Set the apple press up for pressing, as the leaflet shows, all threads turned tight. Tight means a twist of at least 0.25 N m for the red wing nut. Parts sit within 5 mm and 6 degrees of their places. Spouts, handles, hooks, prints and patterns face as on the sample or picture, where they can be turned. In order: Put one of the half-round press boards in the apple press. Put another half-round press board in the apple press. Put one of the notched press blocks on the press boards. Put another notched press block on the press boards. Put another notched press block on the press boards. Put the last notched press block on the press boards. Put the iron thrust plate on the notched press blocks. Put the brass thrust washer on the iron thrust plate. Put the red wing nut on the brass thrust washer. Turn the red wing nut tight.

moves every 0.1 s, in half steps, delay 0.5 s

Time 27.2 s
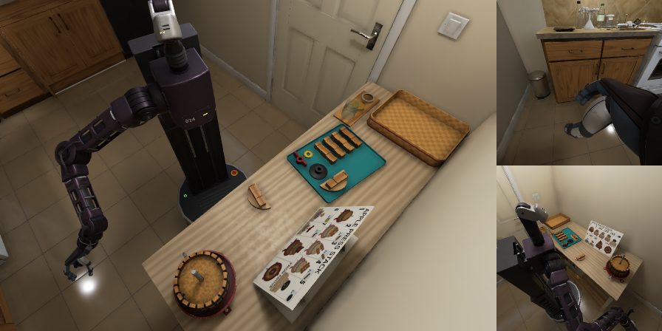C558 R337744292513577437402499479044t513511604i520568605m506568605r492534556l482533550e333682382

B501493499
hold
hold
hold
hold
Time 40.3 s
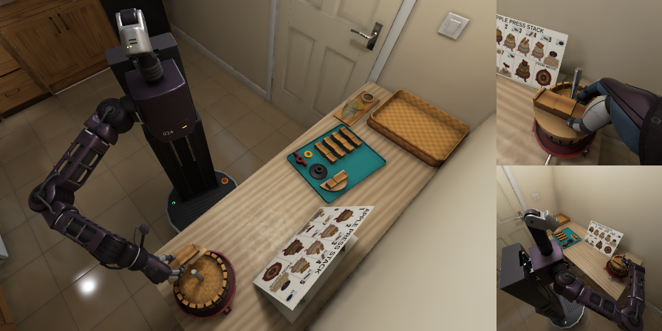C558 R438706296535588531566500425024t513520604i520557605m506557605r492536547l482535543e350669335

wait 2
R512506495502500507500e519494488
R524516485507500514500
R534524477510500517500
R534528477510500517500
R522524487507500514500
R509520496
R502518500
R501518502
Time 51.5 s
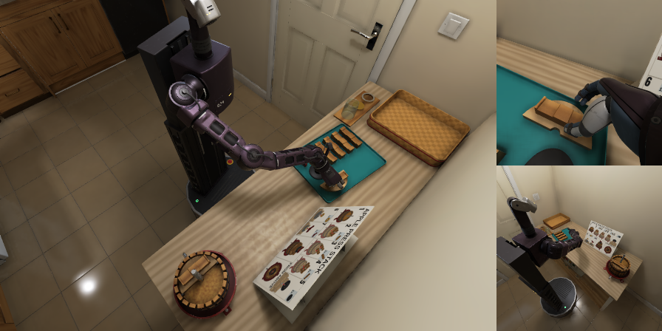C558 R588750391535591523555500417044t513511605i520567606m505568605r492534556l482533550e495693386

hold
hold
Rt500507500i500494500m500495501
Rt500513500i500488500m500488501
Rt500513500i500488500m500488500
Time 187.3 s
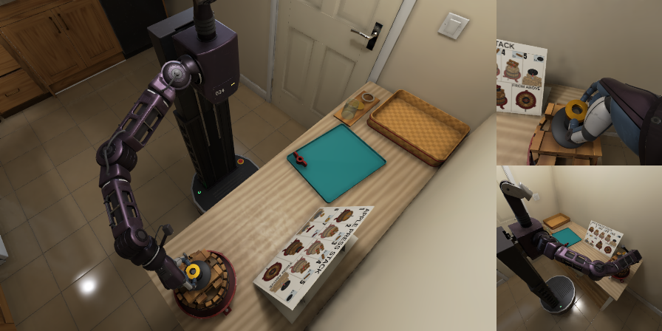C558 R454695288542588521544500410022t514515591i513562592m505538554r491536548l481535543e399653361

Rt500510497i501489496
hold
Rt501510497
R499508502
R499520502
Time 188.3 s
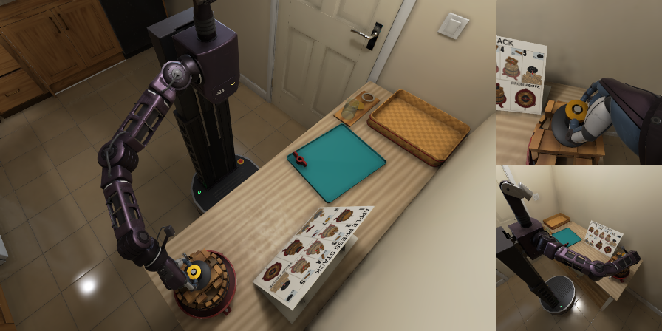C558 R454700288542588521544500410022t514515591i514562592m505538553r491536547l481535542e400655361

hold
Rt500509500i501492501
Rt502502508i499503510m500500502r500500501l501500501
Rt499489513i498519513m500499506r500498502l501500502
Rt494478511i498524509m500499507r500500504l501499503
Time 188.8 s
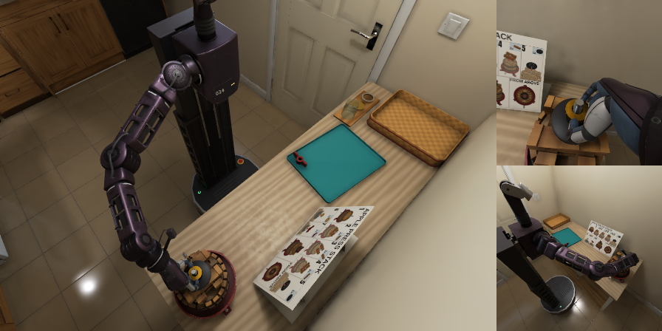C558 R454703288542588521544500410022t514515591i514562592m505538553r491536547l481535542e400656361

Rt498477505i501518503m500500505r500499507l500499503
Rt500485500m500500505l501498505
Rt502493499i501504499
Rt501497499l501499503
Rr500500501
hold
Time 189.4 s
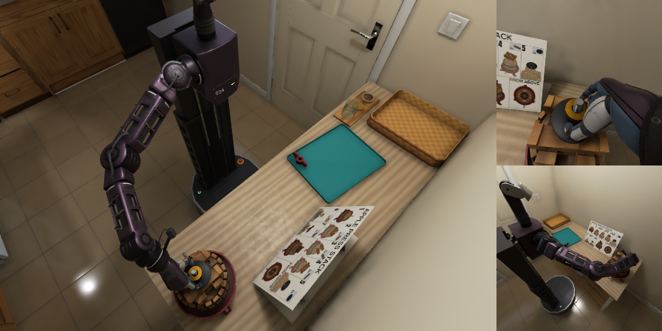C558 R454703288542588521544500410046t511501605i511583605m505537559r491535550l482534545e400656361

hold
hold
hold
hold
hold
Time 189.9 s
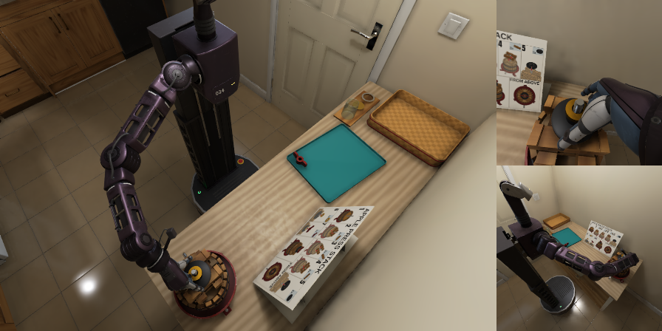C558 R454703288542588521544500410060t513490603i513589604m505537563r491534555l482532550e400656361

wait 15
R501482503
R501462503
R501438503
R501420503
R501414503
R503420504
R501436503
R501458503
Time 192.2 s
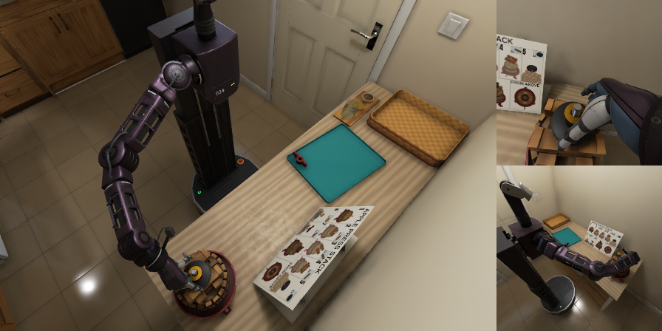C558 R454696288542588521544500410060t513490603i513589604m505537563r491534555l482532550e399653361

R502480501
hold
R501498503
hold
hold
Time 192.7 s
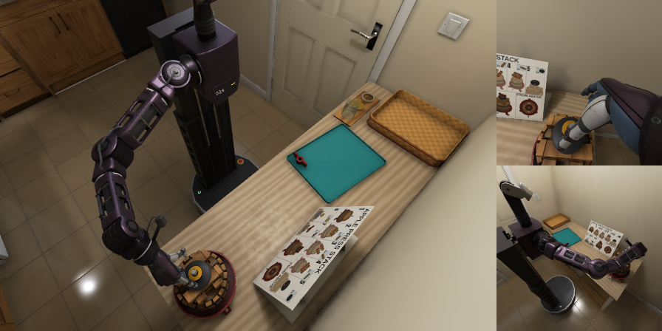C558 R454678288542588521544500410060t513490603i513589604m505537563r491534555l482532550e398648361

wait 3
R514498517500496500500t500504501i500495501
R526498532499492502500t500513502i500483502
R539498554498486504500e481490510
R552500572498480504500i500487500e477486512
R565506589497474505500i500497500e484492509
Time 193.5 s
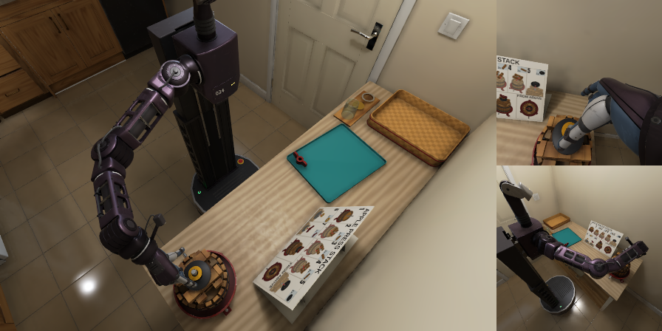C558 R454677288542588521544500410060t513490603i513589604m505537563r491534555l482532550e398648361

R576510599494466506500t500503499i500497500
R582518607494460506500t500502498i500498500
R583524610493456508500t500506499
R585532611492452507500t500505500i501491499m500500499r500500499
R584538608492450507500t500502500i500499500m501500500r500499500
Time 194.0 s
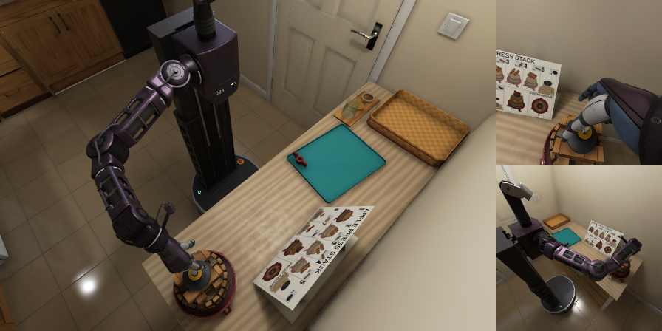C558 R463678301537590524555500416038t513503607i513571605m505537563r491534555l482532550e394646363

R581544606492450507500t500509499i500491499m500500499r500500499l500501500
R579550605490448506500t500501499i500504500m500500501r500500501
R579554605489448503500i500504500
R578558603489448503500t500497500l500500501e568542485
R576558602488448500500e573540488
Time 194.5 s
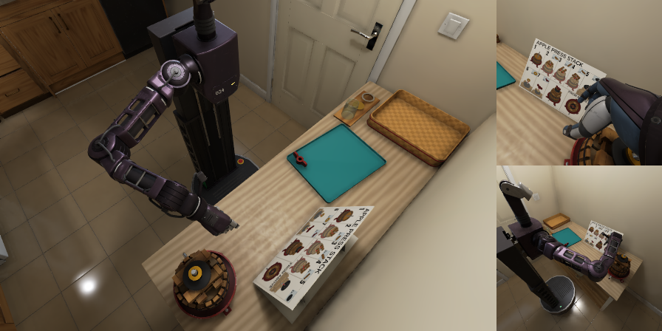C558 R483684329521593529582500443029t513509605i513565605m505537562r491534555l482532550e398650361

R575558603487448499500
R574560605487448499500m500500499r500500499
R574560602488448498500
R575560603488448498500
R575558603489450496500
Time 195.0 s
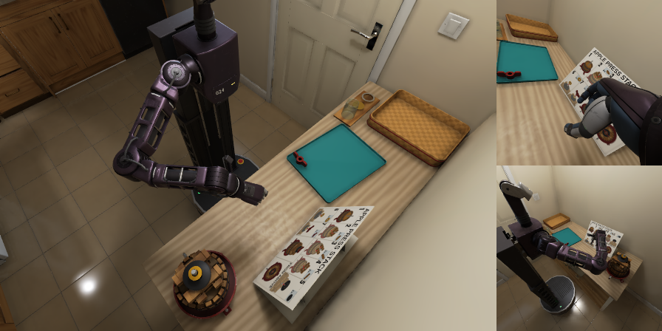C558 R503698355503597525599500486029t513510604i513568605m505537563r491534556l482533550e415661357

R574558605489452494500
R573560604489456494500
R573560604491462495500
R571560603494470494500e596528553
R568560597494472494500
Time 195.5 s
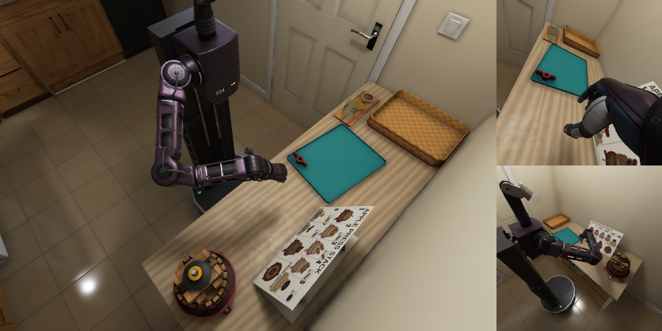C558 R523714382495599514594500534030t513510604i513569605m505537562r491534555l482533550e441673359

R564560590494472494500
R553556577496472495500
R542548560497474494500
R524538536497480494500
R510528519497488496500
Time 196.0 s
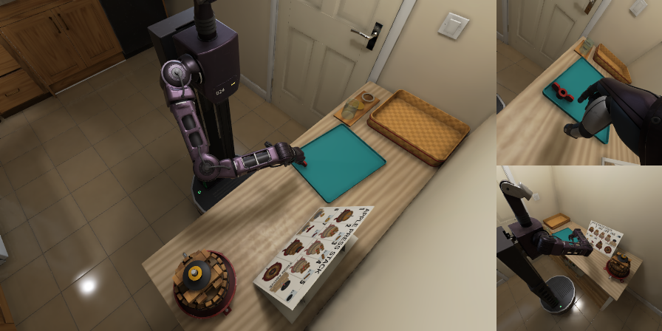C558 R542730408496600505576500565030t513510604i513569605m505537562r491534555l482533550e467682372

R502514505498494499500
hold
R500500500
hold
hold
